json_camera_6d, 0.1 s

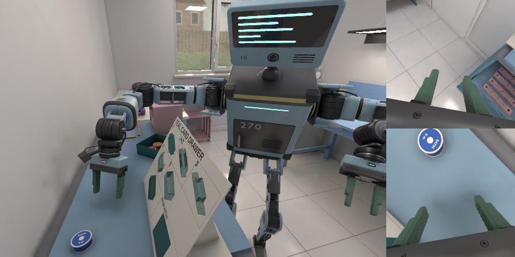R -282 209 620, -9 99 8, -96 -11 26, 79. L 430 198 481, -42 87 -27, -81 -23 54, 40. Base. Camera 509, 1 -92 -38
{"right": {"position": [-0.282, 0.209, 0.620], "rotation": [-0.266, 0.055, -0.962, -0.960, -0.105, 0.260], "gripper": 0.079}, "left": {"position": [0.430, 0.198, 0.481], "rotation": [-0.403, -0.443, -0.801, -0.813, -0.229, 0.535], "gripper": 0.040}, "base": [0.000, 0.000, 0.000]}

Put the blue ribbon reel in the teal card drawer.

{"right": {"position": [-0.283, 0.209, 0.621], "rotation": [-0.267, 0.054, -0.962, -0.960, -0.106, 0.260], "gripper": 0.079}, "left": {"position": [0.429, 0.198, 0.481], "rotation": [-0.403, -0.442, -0.801, -0.813, -0.229, 0.536], "gripper": 0.040}, "base": [0.000, 0.000, 0.074]}
